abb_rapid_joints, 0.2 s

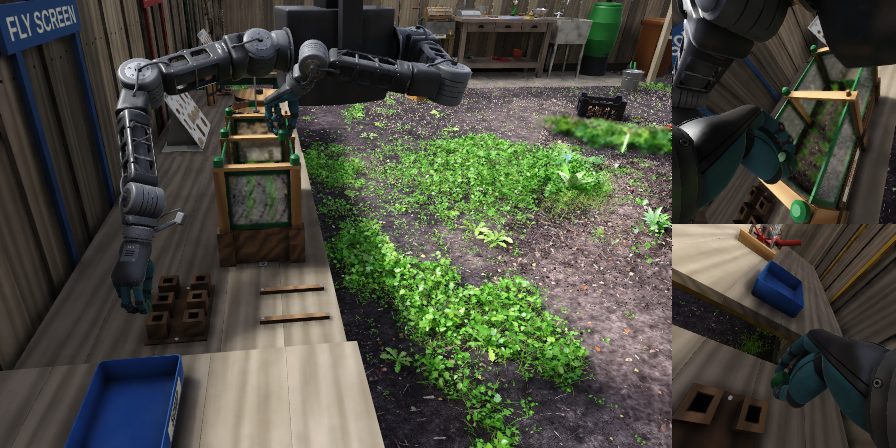R joints 46 80 -77 80 55 -29 50, 506 -629 839, 0 0 -100, 90 -44 0, 14, tips 16 32 123, 25 62 125, 3 59 125, -10 42 56. L joints 81 -8 -82 99 104 -70 -35, 202 -226 1095, 0 0 -100, 76 65 0, 13, tips 15 -30 124, 28 -53 123, 6 -63 125, -10 -43 56. Torso joints 400. Base. Camera 1419 -544 1481, -82 32 -47, 36 93 2
T_ROB_R: MoveAbsJ [45.9,79.8,-76.9,79.6,55.3,-28.8,50.3], vmax, fine, tool0;
T_ROB_R: g_MoveTo 13.8;
T_ROB_R: Set_thumb [15.6,31.6,123.5];
T_ROB_R: Set_index [25.0,61.9,125.3];
T_ROB_R: Set_middle [3.2,58.9,125.1];
T_ROB_R: Set_ring [-10.2,42.4,56.3];
T_ROB_L: MoveAbsJ [81.3,-8.0,-81.8,98.8,103.8,-69.7,-35.4], vmax, fine, tool0;
T_ROB_L: g_MoveTo 13.3;
T_ROB_L: Set_thumb [15.5,-29.8,124.0];
T_ROB_L: Set_index [27.5,-53.3,123.4];
T_ROB_L: Set_middle [5.8,-62.8,124.7];
T_ROB_L: Set_ring [-9.9,-43.2,56.0];
Set_torso [399.7];
Set_base [0.0,0.0,0.0];

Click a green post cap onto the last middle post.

T_ROB_R: MoveAbsJ [46.8,85.7,-75.8,91.3,59.1,-29.5,42.2], vmax, fine, tool0;
T_ROB_R: g_MoveTo 0.0;
T_ROB_R: Set_thumb [18.9,63.3,109.4];
T_ROB_R: Set_index [20.6,44.4,118.5];
T_ROB_R: Set_middle [5.4,43.2,117.2];
T_ROB_R: Set_ring [-10.1,42.7,56.1];
T_ROB_L: g_MoveTo 0.4;
T_ROB_L: Set_thumb [21.7,-61.8,110.1];
T_ROB_L: Set_index [19.8,-36.6,114.2];
T_ROB_L: Set_middle [5.6,-47.5,117.7];
T_ROB_L: Set_ring [-9.9,-43.3,56.1];
